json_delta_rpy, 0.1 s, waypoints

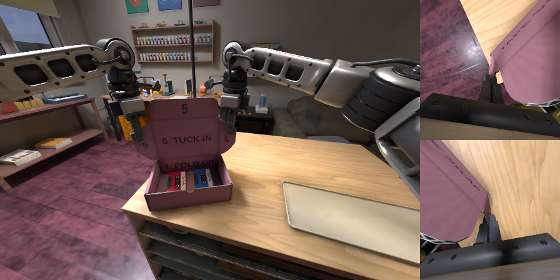R 536 -140 980, 5 0 -100, 88 -48 4, 2. L 532 143 979, 5 0 -100, -86 -50 -5, 2. Base. Camera 130 -13 1169, 87 -13 -48, -15 -99 0

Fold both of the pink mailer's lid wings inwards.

{"right": {"position": {"x": -16.8, "y": 11.8, "z": -4.4}, "rotation": {"roll": 2.4, "pitch": -2.3, "yaw": -22.0}, "grip": 0.00}, "left": {"position": {"x": -16.0, "y": -9.7, "z": -4.4}, "rotation": {"roll": -2.4, "pitch": -2.4, "yaw": 21.8}, "grip": 0.00}, "base": {"forward": -0.1, "left": -0.1, "turn_left": 0.0}}
